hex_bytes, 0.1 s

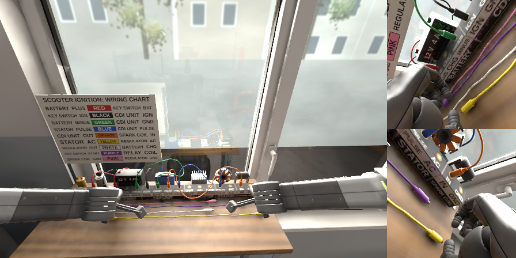R 254 505 387, 39 92 2, 1 -3 100, 10, tips 17 29 106, 18 65 107, 7 43 74, -10 41 66, -21 39 60. L -300 505 367, -43 90 0, 6 3 -100, 9, tips 18 -30 106, 18 -65 108, 6 -43 74, -10 -40 66, -21 -39 59. Base. Camera 547, 0 43 90, 100 0 0

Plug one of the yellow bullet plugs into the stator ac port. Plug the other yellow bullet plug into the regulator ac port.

7FD7FE8067F07E17EEE498008008008008008008008008008008008008008008008077FD8078057F780BE7E800800800800800800800800800800800800800800800800800800
